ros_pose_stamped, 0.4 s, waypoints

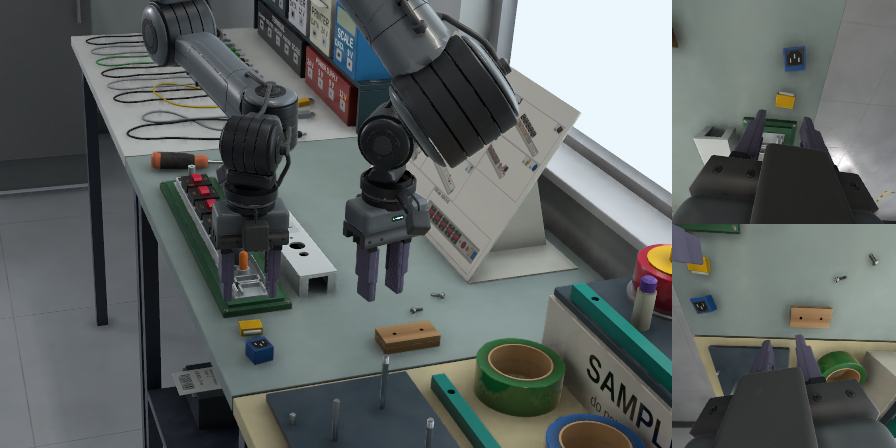R 219 -220 107, 0 0 -100, 98 22 0, 33. L 75 -107 62, -1 0 -100, -100 9 1, 50. Base. Camera -280 -1317 786, 33 83 -44, 94 -34 5
right_pose: {position: {x: 0.2188, y: -0.2199, z: 0.1068}, orientation: {x: 0.626, y: 0.780, z: 0.001, w: 0.001}}
right_gripper: {position: 0.0331}
left_pose: {position: {x: 0.0755, y: -0.1069, z: 0.0620}, orientation: {x: 0.673, y: -0.740, z: -0.002, w: 0.002}}
left_gripper: {position: 0.0501}
base: {forward: 0.0000, left: 0.0000, turn_left: 0.000}

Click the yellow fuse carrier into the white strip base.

right_pose: {position: {x: 0.2188, y: -0.2199, z: 0.1067}, orientation: {x: 0.626, y: 0.780, z: 0.001, w: 0.001}}
left_pose: {position: {x: 0.0759, y: -0.1060, z: 0.0140}, orientation: {x: 0.676, y: -0.737, z: -0.001, w: -0.002}}
